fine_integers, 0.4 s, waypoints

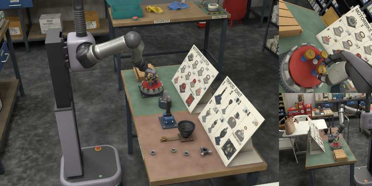R 458 -8 94, -1 1 -100, 99 14 -1, 17, tips 12 23 104, 20 53 105, 6 52 105, -8 36 47. Base. Camera 97 -1825 1123, 13 85 -52, 99 -17 -2
45803,-843,9425,-20480,-23622,-11,1679,1169,2322,10414,2039,5298,10536,554,5225,10500,-848,3571,4675,0,0,0

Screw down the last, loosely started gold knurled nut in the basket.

45756,-793,9460,-29687,-10252,-103,219,1702,4714,9516,1836,4020,10051,447,4187,10060,-847,3623,4671,0,13,-1
